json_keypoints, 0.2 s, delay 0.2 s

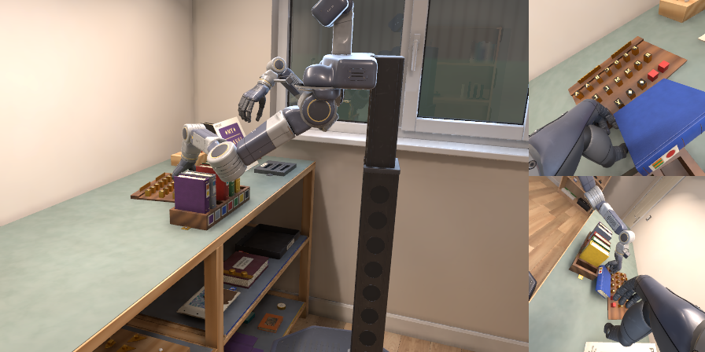R 385 -297 264, 14 0 -99, 46 88 7, 42, tips 15 18 124, 21 75 125, 4 75 125, -12 76 122, -28 78 109. L 545 -22 37, -33 -14 -93, -93 23 30, 17, tips 15 -25 124, 14 -69 125, 7 -43 74, -10 -40 66, -21 -39 60. Base. Camera -56 1622 590, 19 -94 -28, -98 -20 2
{"right": {"points": [368.3, -296.8, 382.7, 371.1, -324.1, 261.9, 399.8, -269.5, 266.0], "thumb": [15.1, 18.3, 124.2], "index": [21.0, 75.2, 125.2], "middle": [4.0, 75.0, 125.2], "ring": [-12.4, 75.7, 121.8], "little": [-27.6, 77.9, 109.5]}, "left": {"points": [584.5, -4.9, 149.2, 527.4, -17.7, 42.8, 561.6, -26.1, 31.9], "thumb": [15.0, -24.5, 124.3], "index": [14.4, -69.3, 125.3], "middle": [6.7, -43.4, 74.2], "ring": [-10.2, -40.2, 66.1], "little": [-21.5, -38.9, 59.9]}, "base": [0.0, 0.0, 0.000]}

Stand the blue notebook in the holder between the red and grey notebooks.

{"right": {"points": [368.5, -297.1, 382.8, 371.2, -324.7, 261.9, 400.1, -269.7, 266.1], "thumb": [15.2, 17.8, 124.3], "index": [21.0, 75.3, 125.2], "middle": [4.1, 74.9, 125.2], "ring": [-12.5, 75.5, 121.7], "little": [-27.5, 77.6, 109.6]}, "left": {"points": [581.9, -32.3, 149.2, 524.7, -45.0, 42.8, 558.8, -53.5, 31.9], "thumb": [15.1, -24.4, 124.3], "index": [14.6, -69.3, 125.4], "middle": [6.6, -43.3, 74.2], "ring": [-10.3, -39.7, 65.7], "little": [-20.7, -38.7, 59.4]}, "base": [0.0, -0.1, 0.000]}
